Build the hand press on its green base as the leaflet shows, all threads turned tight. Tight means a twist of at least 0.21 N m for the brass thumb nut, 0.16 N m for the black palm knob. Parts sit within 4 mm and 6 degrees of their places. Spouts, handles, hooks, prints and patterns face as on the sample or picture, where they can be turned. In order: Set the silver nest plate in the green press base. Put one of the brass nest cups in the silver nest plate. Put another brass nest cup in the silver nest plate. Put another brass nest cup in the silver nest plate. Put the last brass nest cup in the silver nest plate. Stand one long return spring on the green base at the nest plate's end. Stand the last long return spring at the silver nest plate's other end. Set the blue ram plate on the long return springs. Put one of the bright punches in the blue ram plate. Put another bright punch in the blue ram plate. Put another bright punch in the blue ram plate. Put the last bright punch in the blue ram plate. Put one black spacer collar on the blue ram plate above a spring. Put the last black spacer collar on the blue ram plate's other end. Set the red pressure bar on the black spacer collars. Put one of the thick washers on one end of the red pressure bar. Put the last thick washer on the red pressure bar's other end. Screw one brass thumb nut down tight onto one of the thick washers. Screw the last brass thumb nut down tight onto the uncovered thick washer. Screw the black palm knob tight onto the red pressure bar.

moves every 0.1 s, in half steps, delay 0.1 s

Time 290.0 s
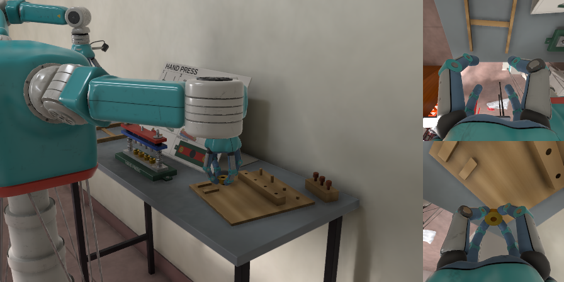C519 R503606496500600500567500426022t500482622i518500622m500518622r482500622e503545422 L390573631500600500599500487067t500540623i540500623m500460623r459500623e317515635

R453470552500420500500
R453468552500422500500
R455468551500422500500
R455470551500422500500
R453470554500422500500
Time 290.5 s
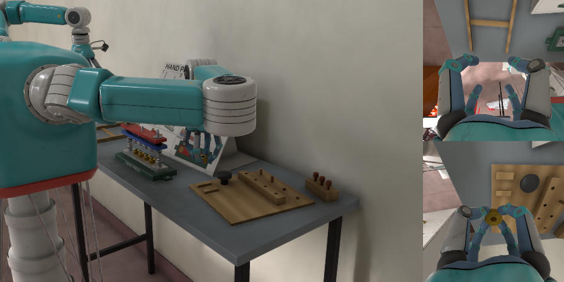C519 R492599509500600500599500485022t500482622i518500622m500518622r482500622e509548439 L390573631500600500599500487067t500540623i540500623m500460623r459500623e317516635

R453468552500420500500
R455468551500420500500
R455470551500422500500
R455470551500422500500
R455468551500422500500
